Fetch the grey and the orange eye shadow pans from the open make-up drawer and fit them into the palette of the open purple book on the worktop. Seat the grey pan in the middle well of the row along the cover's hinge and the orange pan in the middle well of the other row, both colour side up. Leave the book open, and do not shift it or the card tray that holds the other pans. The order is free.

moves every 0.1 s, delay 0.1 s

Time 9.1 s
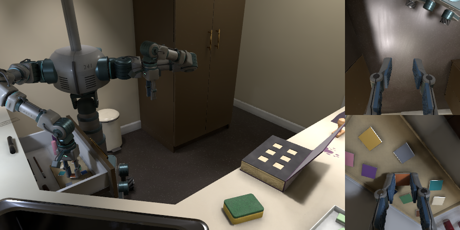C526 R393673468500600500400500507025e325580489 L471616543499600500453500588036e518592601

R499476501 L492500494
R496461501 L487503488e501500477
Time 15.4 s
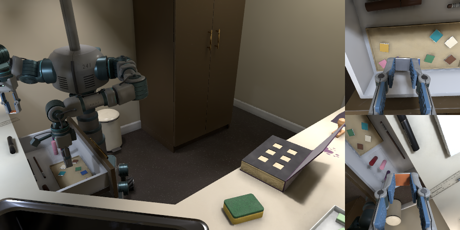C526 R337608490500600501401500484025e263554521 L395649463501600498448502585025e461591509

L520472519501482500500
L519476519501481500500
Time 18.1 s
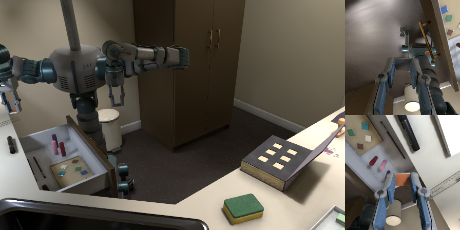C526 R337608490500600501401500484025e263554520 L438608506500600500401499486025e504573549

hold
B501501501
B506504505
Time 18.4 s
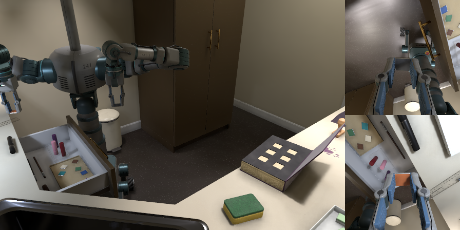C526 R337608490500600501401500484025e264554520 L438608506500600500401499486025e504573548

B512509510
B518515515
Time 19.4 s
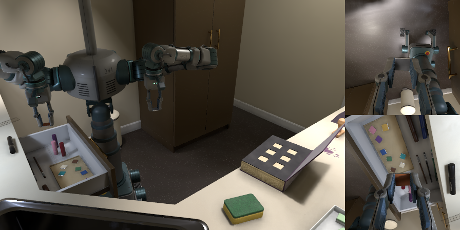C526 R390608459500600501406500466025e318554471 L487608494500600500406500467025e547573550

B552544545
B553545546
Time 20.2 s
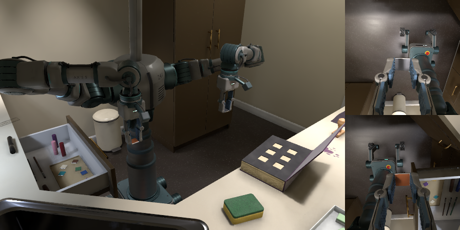C526 R470608434499600501418500443025e390554430 L554608493499600500417499444025e594573561

B540533534
B535529530
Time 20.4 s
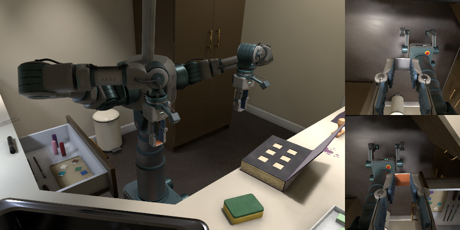C526 R493608431499600501422500437025e418554420 L573608496499600500422499438025e610573567

B530525526
B525520521
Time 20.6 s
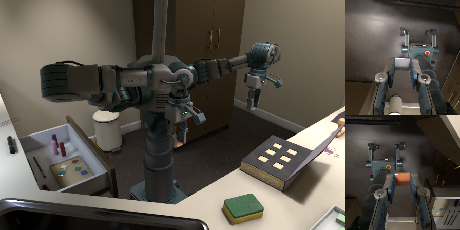C526 R505608431499600501425500434025e426554417 L582608498499600500424499435025e614573569

B519515517
B513510512
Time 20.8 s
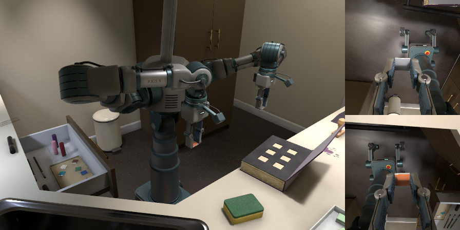C526 R516608431499600500427500432025e437554414 L591608501499600499426499433025e620573572

B507506506
hold
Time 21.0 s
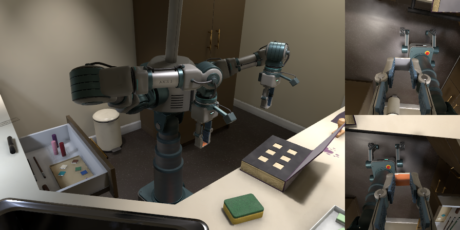C526 R523608430499600500428500430025e444554412 L596608502499600499428499431025e624573574

L497498500500499499500
Le499497502
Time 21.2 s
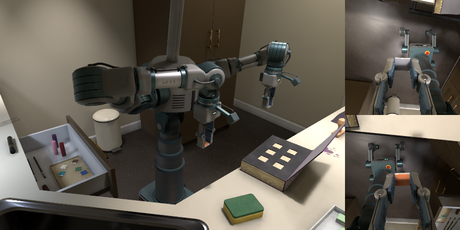C526 R523608430499600501429500430025e444555412 L596608502500600500428499431025e624573574

hold
hold
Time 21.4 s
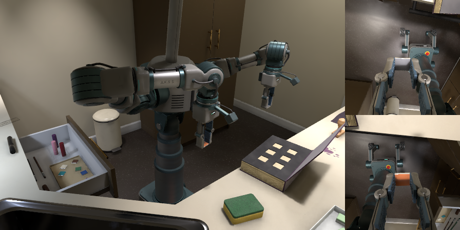C526 R522608430500600501429500430025e444554412 L595608502500600500428500430025e624571575

hold
hold
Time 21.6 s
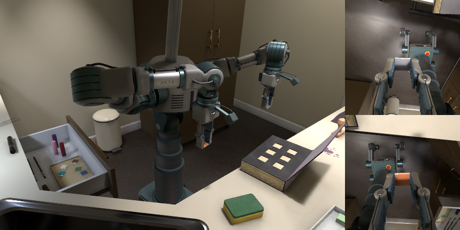C526 R522608430499600501429500430025e444554413 L596608502500600500428500430025e624572575

hold
hold
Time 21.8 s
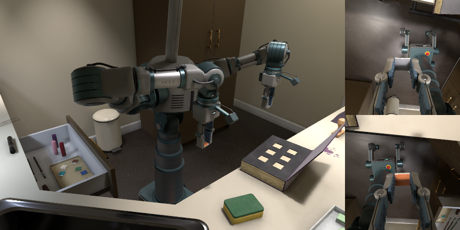C526 R522608430499600501429500430025e444554413 L596608502500600500428500430025e624572575

L499499493
L499500485
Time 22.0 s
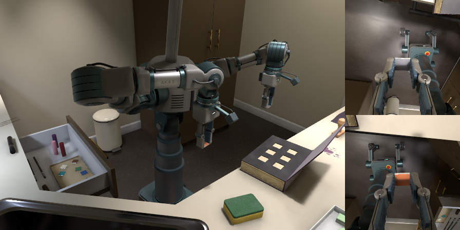C526 R522608430499600501429500430025e444554413 L596608501500600500428500430025e624572574

L498501474
L498501465
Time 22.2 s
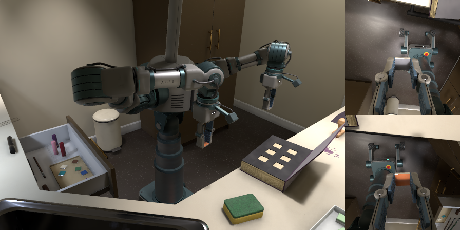C526 R522608430499600500429500430025e444554413 L595609495500600500428500430025e624571568

L498502457
L498503451
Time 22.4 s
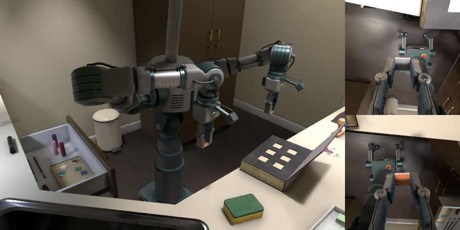C526 R522608430499600500429500430025e444554413 L595609489500600500428500430025e624570564

L498503448
L498503447499499499500e487496452
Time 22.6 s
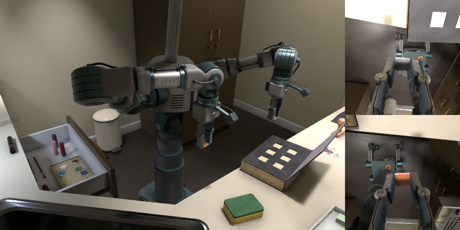C526 R522608430499600500429500430025e444554413 L595610477500600501428500430025e622570554

L497504448
L497505449
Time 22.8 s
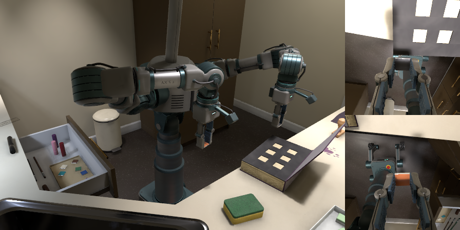C526 R522608430499600501429500430025e444554413 L594612462500600501429501430025e618569538

L498508450
L499511452499500500500
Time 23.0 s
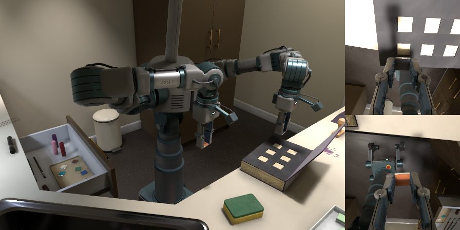C526 R522608430499600500429500430025e444554413 L594613454500600501429501430025e616569533

L499513460
L499515471
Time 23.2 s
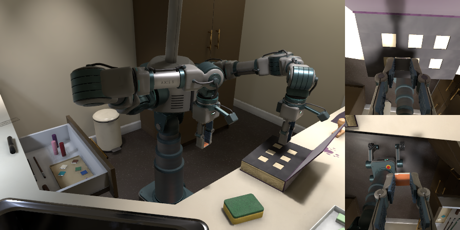C526 R522608430499600501429500430025e444554413 L594617441499600502429501430025e609573519

L500514484
L500511495
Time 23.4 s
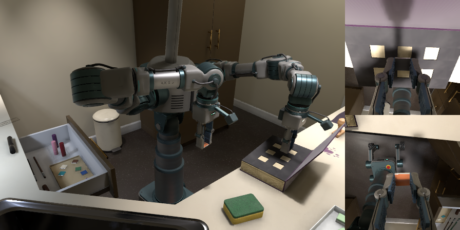C526 R522608430500600501429500430025e444554413 L593620437500600501429501430025e607575516

L500505500
hold
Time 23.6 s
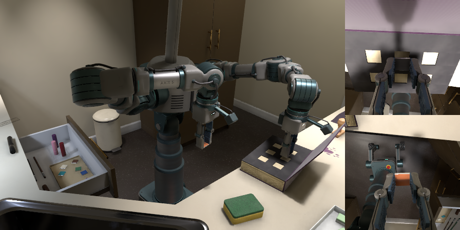C526 R522608430500600501429500430025e444554413 L593622436500600500429500430025e607575516

hold
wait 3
L501498503
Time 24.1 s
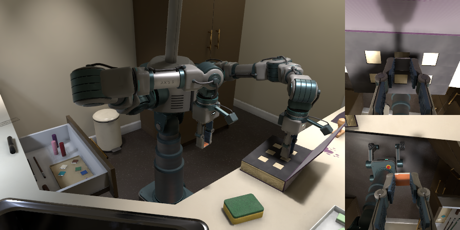C526 R522608430500600501429500430025e444554413 L594622436500600500429500430025e607575516

hold
hold
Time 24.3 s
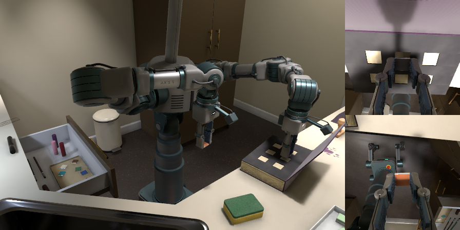C526 R522608430500600501429500430025e444554413 L594622437500600500429500430025e607575516

hold
L500502501
L499505501
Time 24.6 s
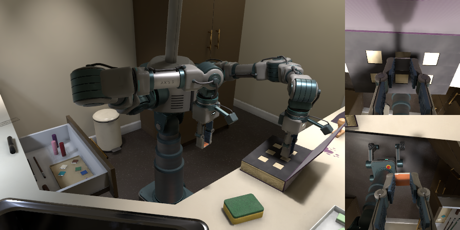C526 R522608430500600501429500430025e444554413 L594622437500600500429500430025e607576516

L499507502e499502498
L500507502499500499500
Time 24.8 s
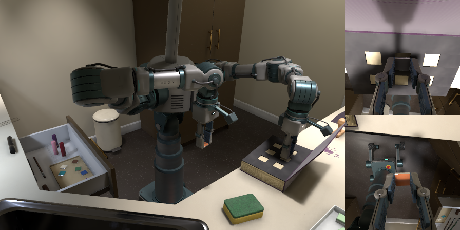C526 R522608430500600501429500430025e444554413 L594623437500600500429500430025e607576516

L500505501
L500502502
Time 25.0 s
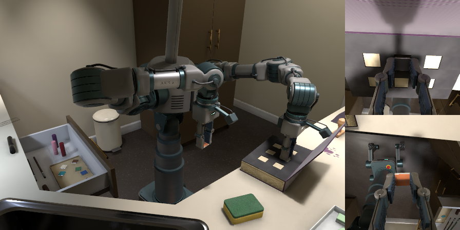C526 R522608430499600501429500430025e444554413 L594625437501600500429500430025e608576516

L500500502
hold
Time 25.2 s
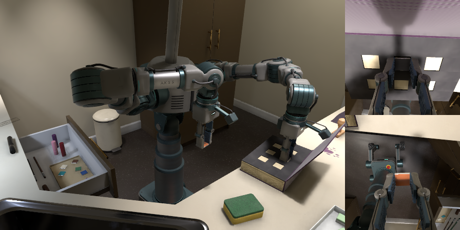C526 R522608430500600501429500430025e444554413 L594626437501600500429500430025e608577516

hold
L500500502
L500500502500499500510
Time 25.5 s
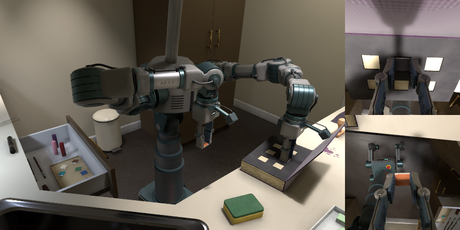C526 R522608430500600501429500430025e444554413 L594626437501600500429500430025e608577516

L500500501501499500506
hold
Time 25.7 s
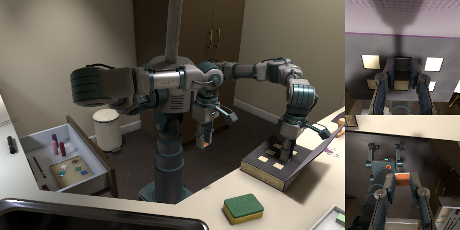C526 R522608430500600501429500430025e444554413 L594626437501600500430501429028e608577516

hold
L499498502
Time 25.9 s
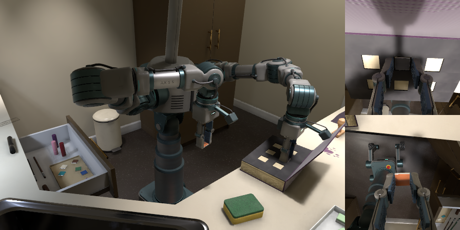C526 R522608430500600501429500430025e444554413 L594626437501600501430501429031e607577516

L499492502
R501498502 L500484503499500500504
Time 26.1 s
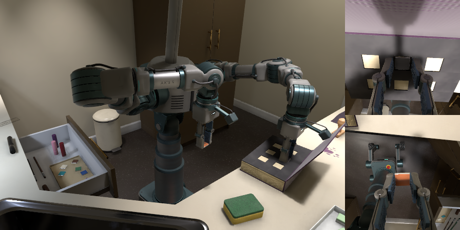C526 R522608430500600501429500430025e444554413 L594626437501600501430501429031e607577516

R507499504 L500474510
R514500506 L500468520500500500528
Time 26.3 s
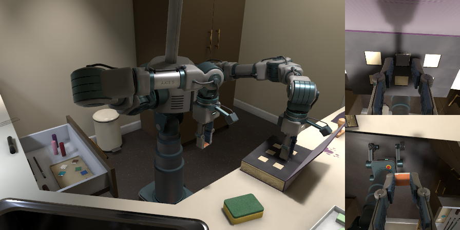C526 R523608430500600501429500430025e446554413 L593620438501600500430500429035e608574518

R524500508 L502471536
R534501511 L502480548500500501539e520490538
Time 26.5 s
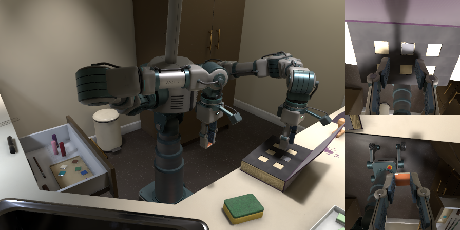C526 R528609431499600501429500430025e451552413 L594614445501600500430501429059e611571524

R543502514 L503487554e521494543
R548503515 L502491556501500501525e519498545
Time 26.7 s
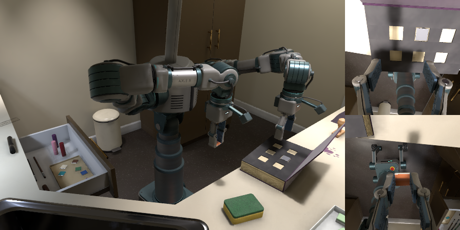C526 R535609433499600501429500430025e456551413 L594612453501600499430500429079e614570529

R549504515 L501495557e516500545
R550503514 L502494556
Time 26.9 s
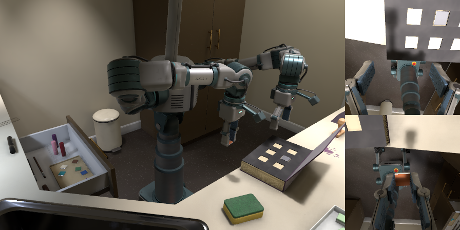C526 R549610437498600501429499430025e473549416 L595610469500600499430500429096e620569545

R550504514499499498500e549501514 L501493555
R550506514e550504517 L500494555
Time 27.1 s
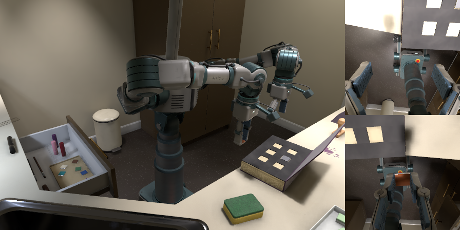C526 R557611439498600501429499430025e478549417 L595609478500600499430500429096e621569550

R548508514e548509517 L500494550
R545511513e545513517 L500495543
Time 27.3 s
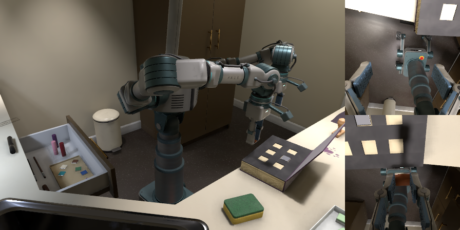C526 R568613442499600500429499429025e489550421 L596608490500600499430500429096e623569561

R536514509e536513515 L500496530
R527516506 L499497520
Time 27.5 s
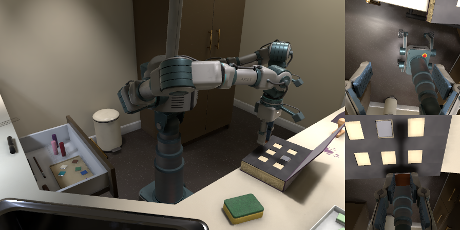C526 R580617446499600500429499429025e503553427 L596608499500600499430500429096e624571572

R515514503 L498498509
R505510501
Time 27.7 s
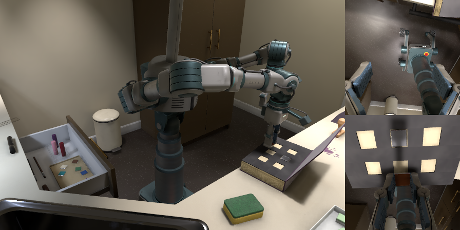C526 R584620447499600500429499429025e507556428 L596607502500600500430500429096e624571574

R499505499
L498498500
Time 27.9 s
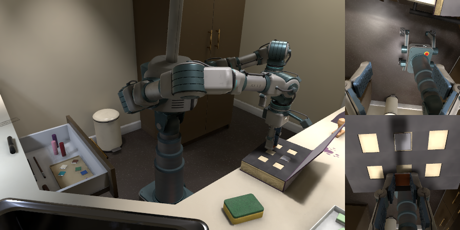C526 R585622447500600500429500429025e507557428 L596607502500600500430500429096e624571574

hold
hold
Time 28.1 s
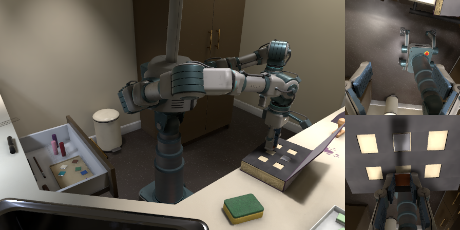C526 R584622446500600500429500429025e507557428 L596607502500600500430500429096e624571574

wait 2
L498499499
R498498499 L497499499
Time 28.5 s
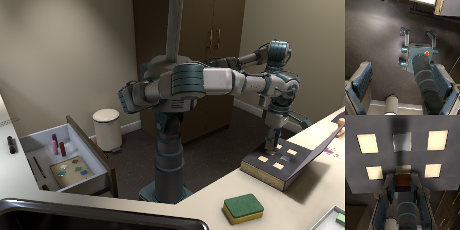C526 R585622447500600500429500429025e507556428 L596607502500600500430500429096e624571574

hold
hold
